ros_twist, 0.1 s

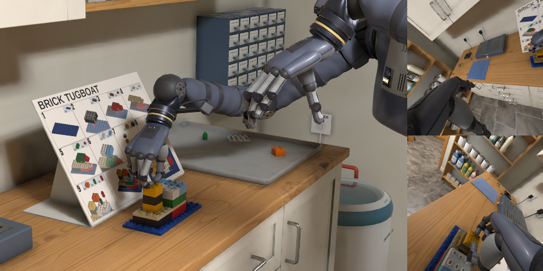R 625 -87 87, 1 0 -100, 59 80 1, 8, tips 18 30 107, 18 62 108, 6 45 65, -10 42 58, -21 41 52. L 459 282 329, 0 0 -100, -100 0 0, 96, tips 15 12 123, 21 -106 124, 4 -106 125, -13 -107 122, -28 -104 102. Camera 800 1292 589, -20 -94 -27, -98 20 2

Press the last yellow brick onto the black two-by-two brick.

right_twist: {linear: {x: -0.003, y: -0.001, z: -0.032}, angular: {x: 0.00, y: 0.00, z: 0.00}}
right_gripper: {position: 0.009}
right_thumb: {thumb_x: 0.000, thumb_y: 0.000, thumb_z: 0.000}
right_index: {index_x: 0.000, index_y: 0.000, index_z: 0.000}
right_middle: {middle_x: 0.000, middle_y: 0.000, middle_z: 0.000}
right_ring: {ring_x: 0.000, ring_y: 0.000, ring_z: 0.000}
right_little: {little_x: 0.000, little_y: 0.000, little_z: 0.000}
left_twist: {linear: {x: 0.000, y: 0.000, z: 0.000}, angular: {x: 0.00, y: 0.00, z: 0.00}}
left_gripper: {position: 0.096}
left_thumb: {thumb_x: 0.000, thumb_y: 0.000, thumb_z: 0.000}
left_index: {index_x: 0.000, index_y: 0.000, index_z: 0.000}
left_middle: {middle_x: 0.000, middle_y: 0.000, middle_z: 0.000}
left_ring: {ring_x: 0.000, ring_y: 0.000, ring_z: 0.000}
left_little: {little_x: 0.000, little_y: 0.000, little_z: 0.000}
